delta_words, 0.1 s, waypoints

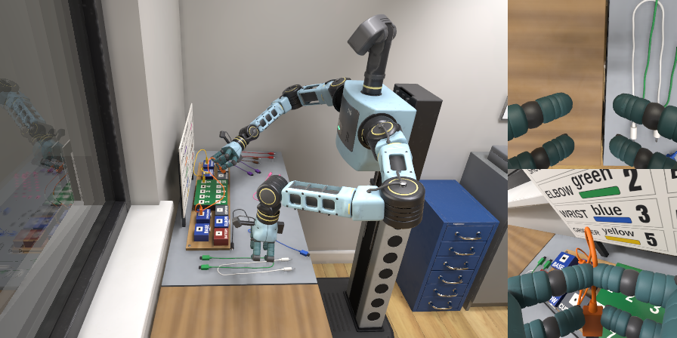R -120 693 1262, -56 35 -75, -60 46 66, 0, tips 19 -4 107, 19 6 107, -19 13 107, -19 -12 107. L 41 721 798, -12 99 0, -6 0 100, 27, tips 19 21 109, 19 -21 109, -19 -21 109, -19 21 109. Base. Camera 854, 2 48 88, 100 -4 0

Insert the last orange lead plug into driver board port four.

R left 20 up 6 away 14 cw 9 tipleft 13 open 1t500511491i500484485m500483485r500517485 L down 1 near 1 open 1t500500500i500500500m500501499r500500500 B500500500
